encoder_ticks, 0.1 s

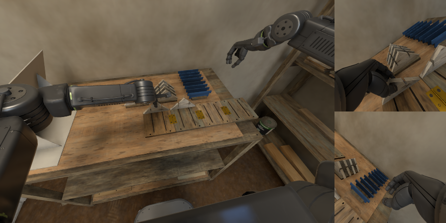R joints 121 72 -114 91 99 -53 12, 572 -383 242, 7 15 -99, 99 14 9, 17, tips 13 25 105, 20 54 106, 5 54 106, -9 34 56, -18 32 50. L joints 89 17 -102 97 47 -67 97, 555 -42 77, 3 -17 -99, -100 -1 -3, 10, tips 13 -27 104, 19 -50 105, 5 -50 104, -8 -36 47, -19 -35 43. Torso joints 720. Base. Head -11 50. Camera 130 -17 525, 63 -12 -77, -19 -98 0
3426,2866,756,3084,3175,1443,2181,17,13,25,105,20,54,106,5,54,106,-9,34,56,-18,32,50,3065,2247,884,3154,2586,1288,3149,10,13,-27,104,19,-50,105,5,-50,104,-8,-36,47,-19,-35,43,720,0,0,2048,1923,2617

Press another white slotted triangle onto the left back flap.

3426,2867,756,3084,3175,1443,2182,17,13,24,104,20,54,105,5,54,106,-9,34,56,-18,32,51,3064,2247,884,3154,2585,1288,3150,18,13,-23,104,19,-54,105,5,-55,104,-8,-35,49,-19,-35,44,720,0,0,2048,1923,2617
